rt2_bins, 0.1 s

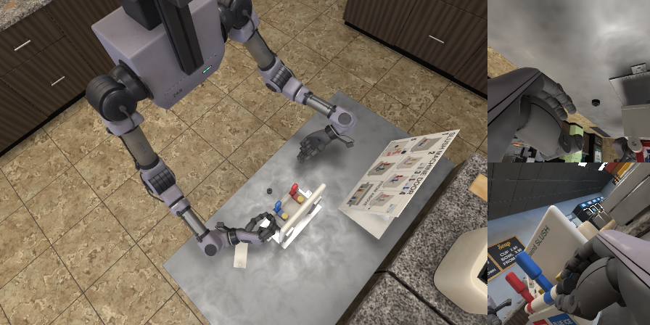R 481 -88 963, 0 100 0, 96 0 28, 22, tips 14 27 125, 22 64 125, 5 64 125, -12 43 55, -28 40 51. L 420 195 960, 0 -100 0, 50 0 86, 30, tips 15 -24 125, 22 -69 125, 5 -69 125, -11 -40 66, -27 -37 60. Base. Camera 640 -277 2010, -34 25 -91, 71 70 -7

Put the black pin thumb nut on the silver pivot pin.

0 128 123 128 128 128 128 174 128 125 127 129 131 128 128 131 128 128 128 130 128 128 129 128 128 128 128 128 128 175 128 128 128 128 128 128 128 128 128 128 128 128 128 128 128 128 128 128
